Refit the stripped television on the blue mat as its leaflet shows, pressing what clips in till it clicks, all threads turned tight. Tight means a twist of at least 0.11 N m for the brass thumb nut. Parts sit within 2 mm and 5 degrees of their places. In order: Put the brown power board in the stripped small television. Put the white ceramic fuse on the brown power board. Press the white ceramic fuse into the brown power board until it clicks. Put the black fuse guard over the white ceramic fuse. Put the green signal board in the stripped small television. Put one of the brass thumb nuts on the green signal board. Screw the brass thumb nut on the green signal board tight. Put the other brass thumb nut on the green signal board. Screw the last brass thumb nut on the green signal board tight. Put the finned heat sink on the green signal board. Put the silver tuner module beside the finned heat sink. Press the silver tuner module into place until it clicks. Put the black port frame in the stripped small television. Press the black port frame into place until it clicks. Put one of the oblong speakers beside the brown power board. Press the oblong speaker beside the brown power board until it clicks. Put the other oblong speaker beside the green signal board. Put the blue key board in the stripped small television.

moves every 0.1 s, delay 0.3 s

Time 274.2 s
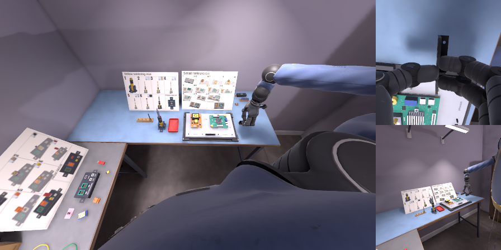C554 R599677384500600500511500401000t500489657i515509659m485509659e677555319 E478554

R479499503501458501500
R478500503500458501500
R476500503500458500500
R475502503500461500500
R475505503500466501500e484492525
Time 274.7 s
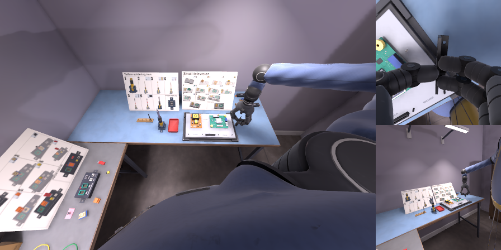C554 R588678386500600500581500441000t500489657i515509659m485509659e672556328 E478554

R482509502500476501500e485489521
R489513502e489495514
R495512500501494500500e495499507
Re500501500
R500499498
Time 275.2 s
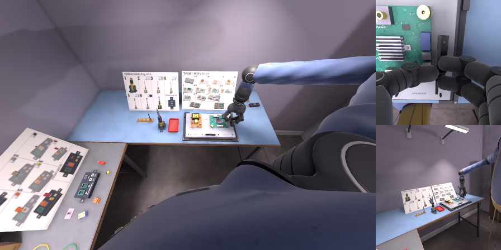C554 R577681388500600499600500496000t500489657i515509659m485509659e665554339 E478554

hold
hold
R500500499
R500502499502501499500
R500503499503501498500
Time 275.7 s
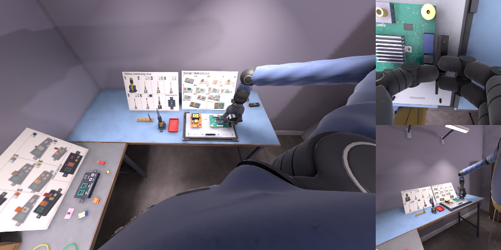C554 R577684388500600500600500498000t500489657i515509659m485509659e663554341 E478554

R500503499
R499504499
R499504499
R499504499
R499504499
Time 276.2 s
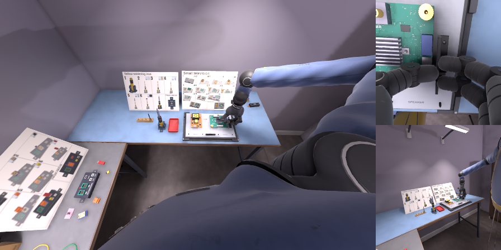C554 R577686388502600502600499497000t500489657i515509659m485509659e663555342 E478554

R500504499
R500505499
R500507499
hold
hold
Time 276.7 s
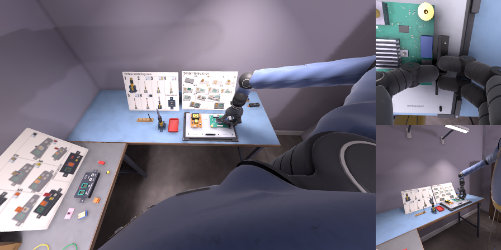C554 R577688389502600503600499497000t500489657i515509659m485509659e663555343 E478554

R500499499
hold
hold
hold
hold
